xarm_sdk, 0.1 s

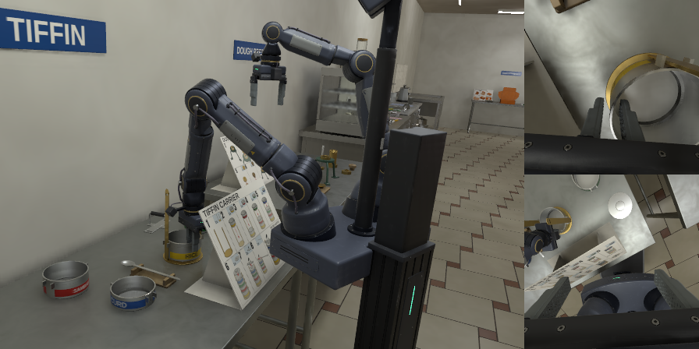R 371 68 538, 0 0 -100, 0 -100 0, 110. L 395 334 60, 0 -1 -100, 100 1 0, 20. Base. Camera -731 1037 684, 72 -64 -26, -64 -76 7
right.set_servo_cartesian([370.9, 68.1, 538.2, 179.9, 0.1, 0.0])
right.set_gripper_position(850)
left.set_servo_cartesian([394.8, 333.6, 59.8, 180.0, 0.5, 90.6])
left.set_gripper_position(154)
base.move(0.0, 0.0, 0.0)

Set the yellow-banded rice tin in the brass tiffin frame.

right.set_servo_cartesian([371.0, 68.2, 538.2, 179.9, 0.2, 0.0])
left.set_servo_cartesian([394.8, 333.4, 59.9, 179.9, 0.5, 90.6])
left.set_gripper_position(297)
base.move(0.0, 0.1, 0.0)
